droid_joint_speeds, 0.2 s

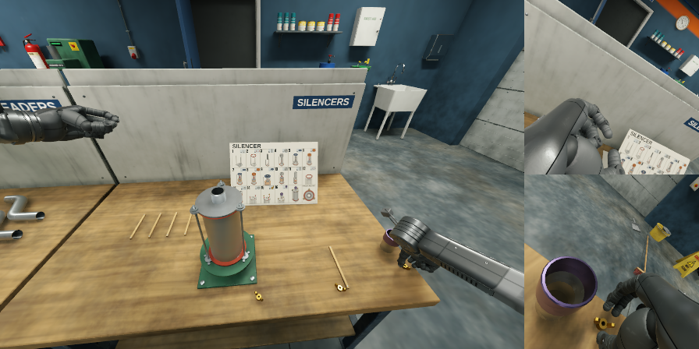R joints 35 69 -48 96 36 -92 113, 406 -535 27, 1 0 -100, 3 -100 0, 27, tips 15 26 124, 24 68 125, 6 68 125, -10 40 66, -21 39 60. L joints 61 45 -6 88 76 -72 61, 591 311 470, 32 -88 -34, -94 -34 0, 7, tips 18 -31 107, 18 -63 108, 7 -44 74, -10 -40 66, -22 -39 59. Torso joints 278. Base. Head -5 31. Camera 108 -8 627, 82 -7 -56, -9 -100 0

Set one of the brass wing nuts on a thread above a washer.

[-0.05, -0.05, -0.02, -0.08, -0.06, 0.08, 0.03, 0.71, 0.000, 0.000, 0.000, 0.000, 0.000, 0.000, 0.000, 0.000, 0.000, 0.000, 0.000, 0.000, 0.000, 0.000, 0.000, 0.00, 0.00, 0.00, 0.00, 0.00, 0.00, 0.00, 0.92, 0.000, 0.000, 0.000, 0.000, 0.000, 0.000, 0.000, 0.000, 0.000, 0.000, 0.000, 0.000, 0.000, 0.000, 0.000, 0.000, 0.000, 0.000, 0.00, 0.00, 0.00]
